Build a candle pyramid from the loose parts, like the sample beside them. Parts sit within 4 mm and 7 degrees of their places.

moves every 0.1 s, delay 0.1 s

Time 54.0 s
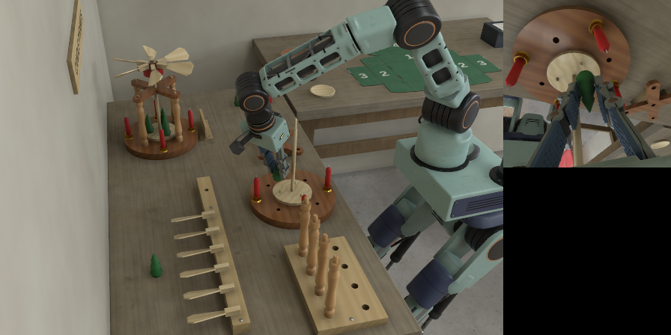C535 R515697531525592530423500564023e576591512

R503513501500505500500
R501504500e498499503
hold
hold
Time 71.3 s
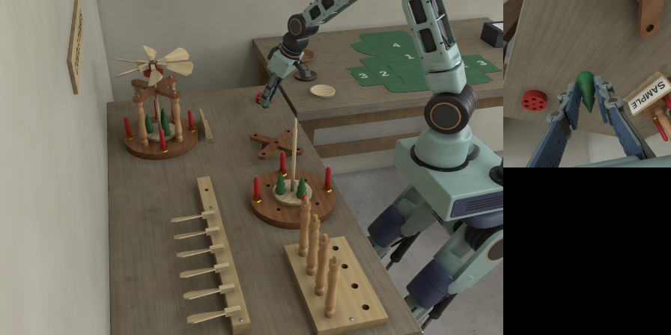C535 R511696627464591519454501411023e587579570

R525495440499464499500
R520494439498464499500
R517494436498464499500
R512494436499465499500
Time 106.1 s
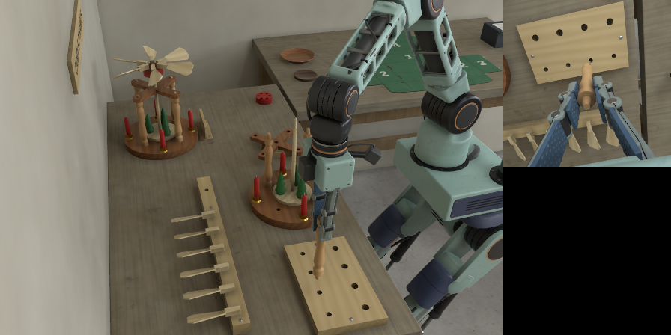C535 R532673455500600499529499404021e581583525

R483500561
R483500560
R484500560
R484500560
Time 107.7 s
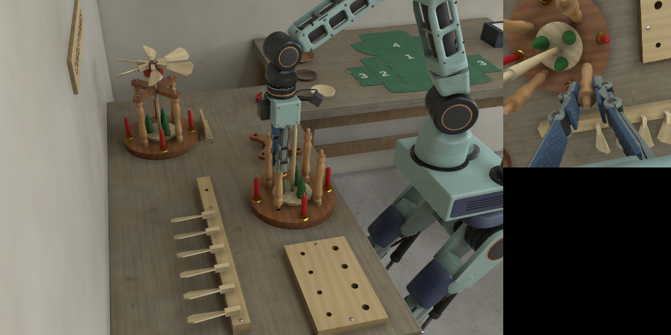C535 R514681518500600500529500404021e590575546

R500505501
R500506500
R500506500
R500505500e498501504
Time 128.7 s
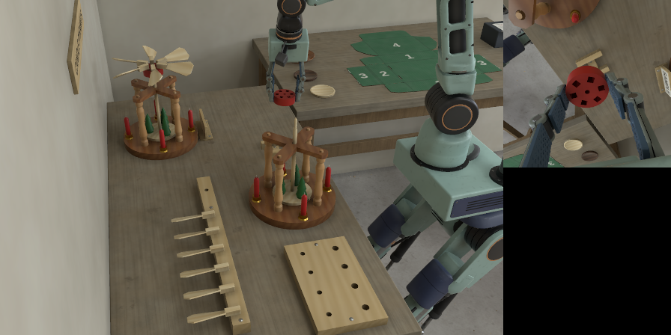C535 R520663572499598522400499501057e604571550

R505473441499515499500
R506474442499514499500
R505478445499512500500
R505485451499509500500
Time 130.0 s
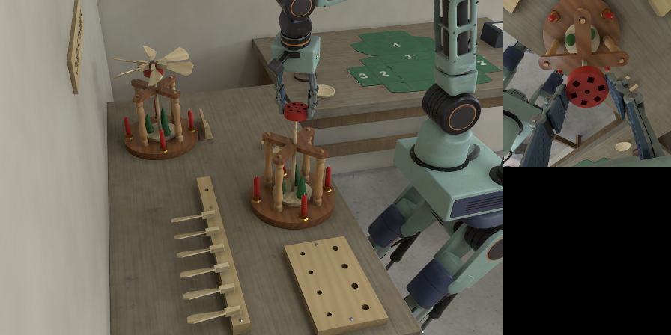C535 R524652533506598520405499532057e603572544

R500505499
R500505499
R500505500
R500506500
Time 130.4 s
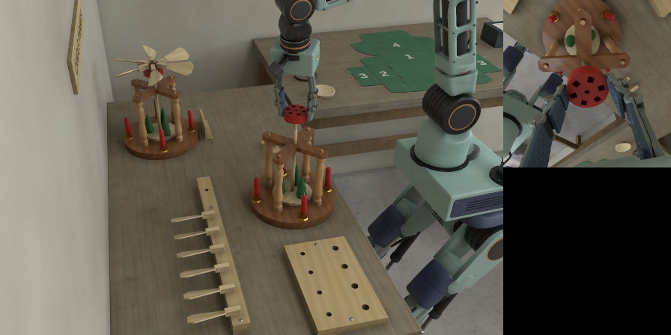C535 R524654533506598520405499532057e603572544

R500506500
R500505500
R500505500
R500506500
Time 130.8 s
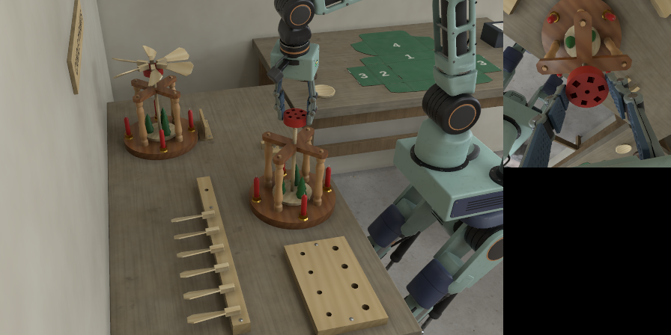C535 R524656533506598520405499532057e602572543

R500506500
R500505500
R500505500
R500506500
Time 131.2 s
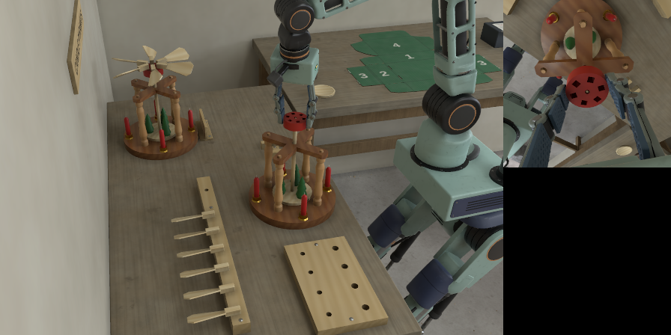C535 R524659533506598520405499532057e602572543

R500505500500500500515
hold
hold
hold
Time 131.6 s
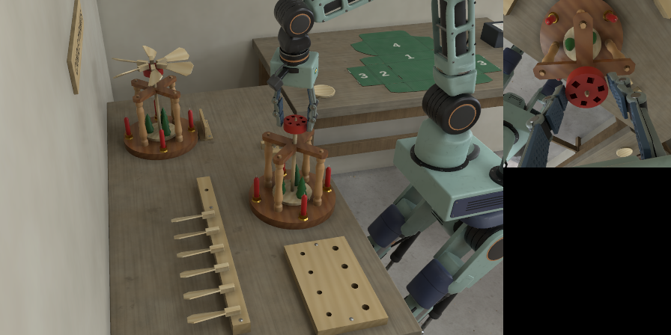C535 R524661533506598520405499532071e601572543

hold
hold
R499490498
R498480495500499500500
R496479487500496500500
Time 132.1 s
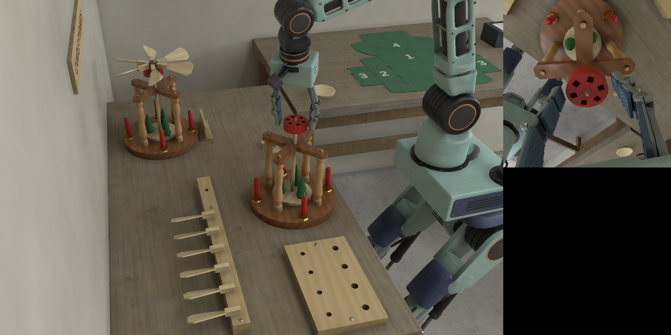C535 R523659533506598520405499532072e602572543

R493485478500491500460
R487500465499484500460
R483515454499477500460
R481524448499472500467
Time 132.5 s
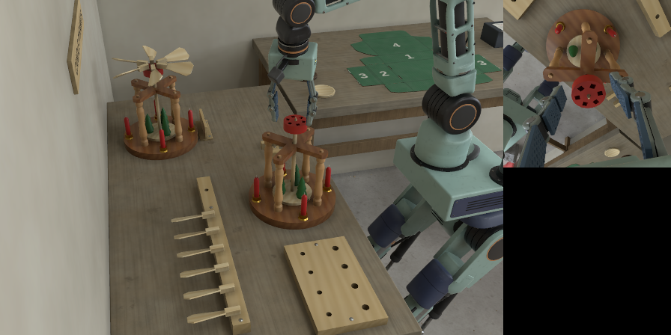C535 R520653523503598520402499518063e599573541

R480526445498468500500e473511487
R480526447498466500500
R480526448498465500500
R481526447498464499500
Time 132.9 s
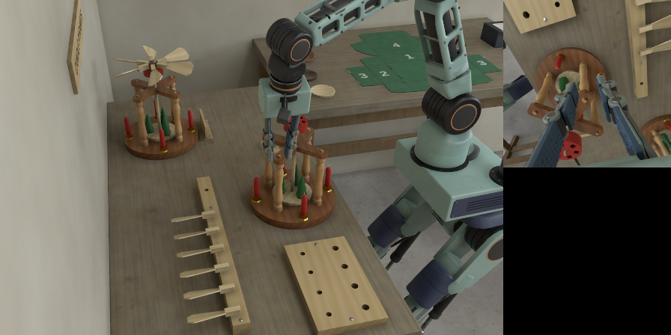C535 R512664500495598518404500472030e587578535

R481526448498463499500
R481525450498463499500
R482525449498464499500
R481526448498464499500
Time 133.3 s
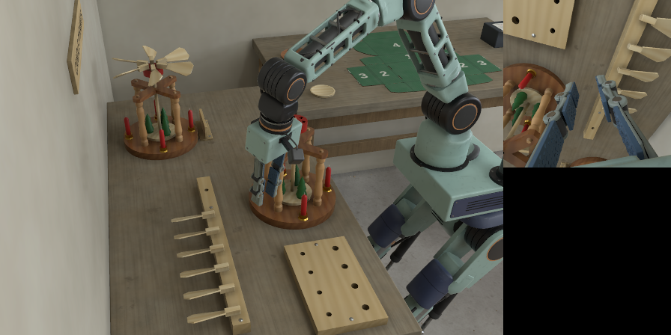C535 R504675477490599512433502426030e575586526

R481526448498464499500
R480526447498465499500
R480527446499466499500
R482529449499470499500
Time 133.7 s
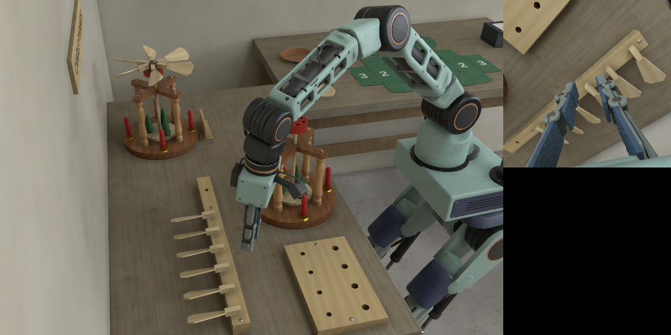C535 R496686454488599503480501402030e562600516

R484530454499475500500
R488528468499482500500
R493524482499488500500
R496513494499494501500
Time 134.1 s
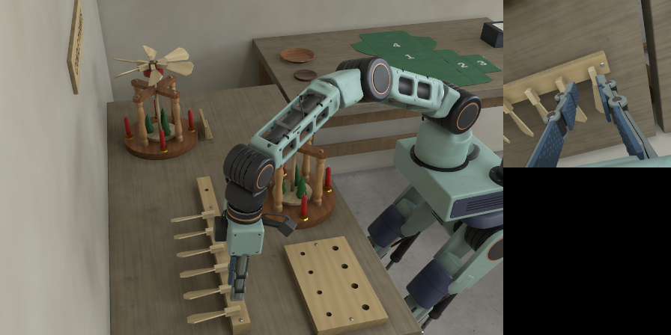C535 R490700434491600499519501402030e553624501

R498504498
hold
hold
R500508500
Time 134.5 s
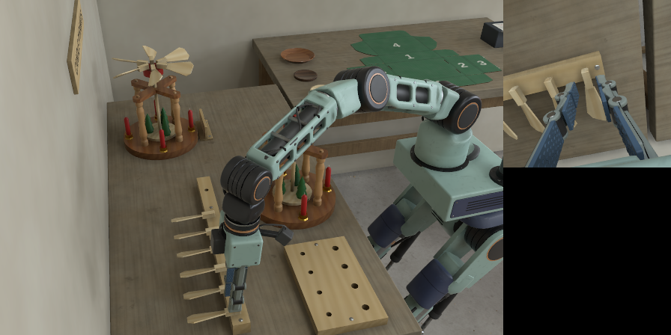C535 R489702433490599498523500403030e553624501

R500516499
R500519499
R499515500
R499508500
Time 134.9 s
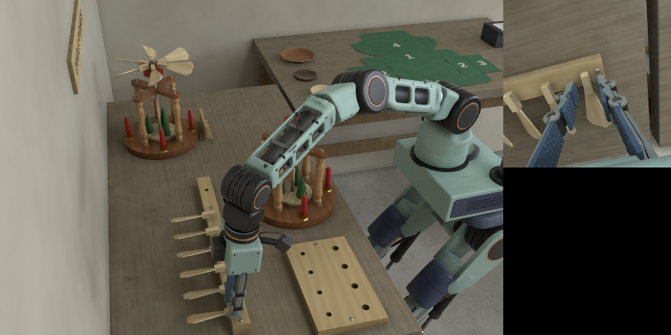C535 R489708433490599498522500403030e553626501

hold
hold
R500500500499500500470
hold
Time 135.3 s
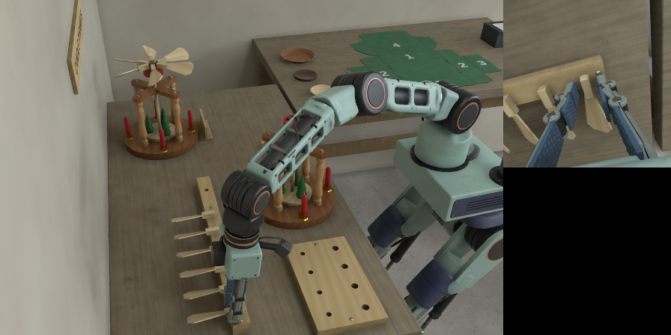C535 R489710433490599498522500403030e552626501

hold
hold
hold
hold
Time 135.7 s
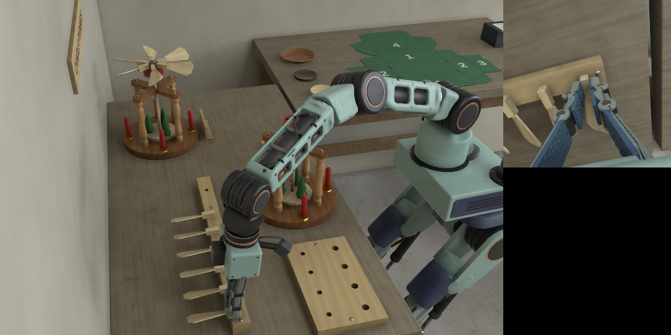C535 R489710433490599497522499403011e552626501

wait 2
R500489500
R501478502500499500500
R504468509500492500500e501480515
R508465520500484500500
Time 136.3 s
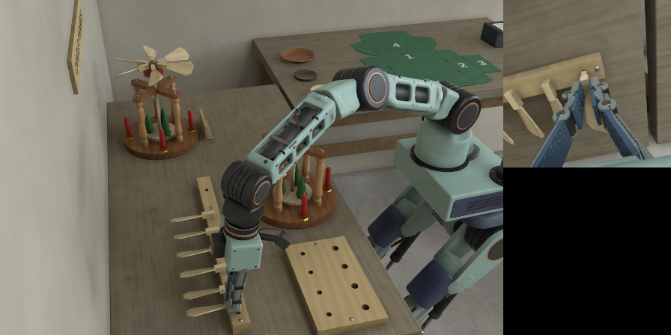C535 R489704434490599497524499403011e553624502

R514464535500476500500
R520467547500469499500
R522470551500465499500
R522472549500463499500
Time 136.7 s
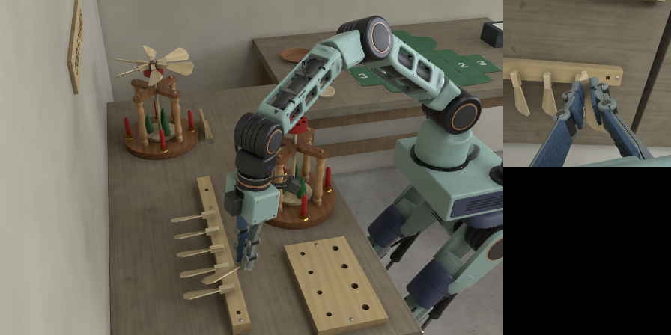C535 R496689450490599492560500420011e556605519

R521474546500463499500
R520476544501463499500e514480544
R519476544501462499500
R519476544500462499500
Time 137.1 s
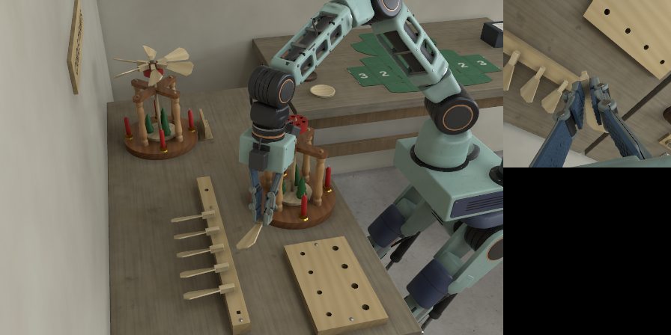C535 R505677470495599488593501464011e563591541

R518477542500462499500
R518477542500463499500
R518476542500463498500e516493532
R519476543500462498500e516495531
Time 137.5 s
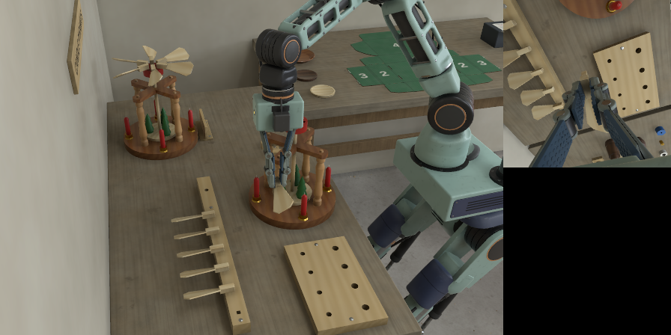C535 R513667488502599487598501520011e572584556

R519475545500462499500e518495530
R521474547500462499500
R521472549500463498500
R522472551500463498500
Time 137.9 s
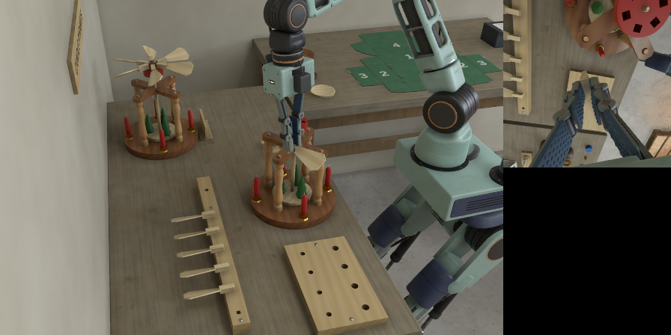C535 R521656508508599490572501569011e582581569

R521474550500467498500
R519481546500473499500e517505529
R513496533500482499500e509507525
R508508519500489498500e503506516
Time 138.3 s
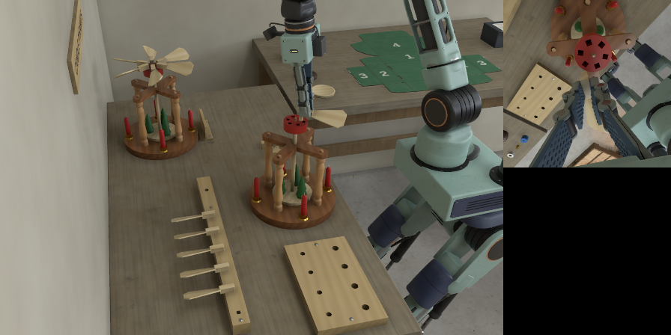C535 R530647528512599495535500594011e592581581

R503508507
hold
hold
hold
hold
